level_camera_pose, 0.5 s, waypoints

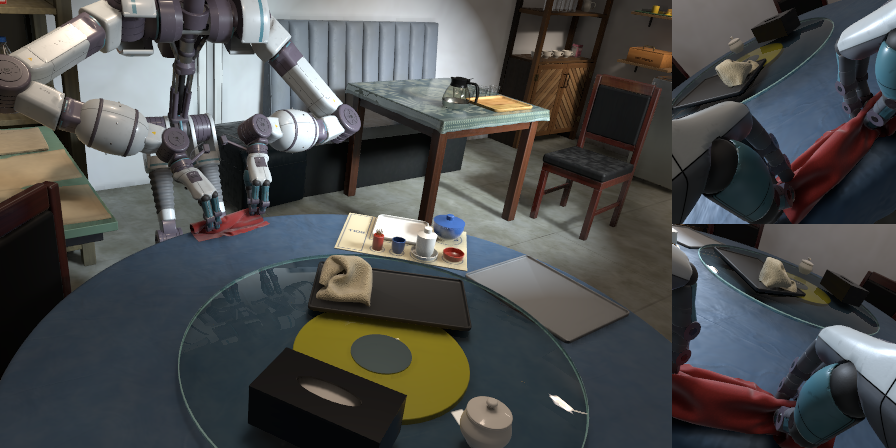R -293 761 1529, 23 97 -2, 55 -14 -83, 0, tips 21 53 151, 29 71 154, 5 68 153. L -186 752 1634, -6 99 -13, -46 8 89, 0, tips 21 -52 151, 30 -70 154, 6 -68 153. Base. Camera 794, 4 43 90, 100 -9 0
R427690632523597498555486417000t500500500i500500500m500500500 L454688659494599487454508589000t500500500i500500500m500500500 B500500500

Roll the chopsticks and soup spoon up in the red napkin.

R427691632524597498555485417000t503511496i500489496m500498499 L453688659494599487454508589000t502490496i499509497m500501500
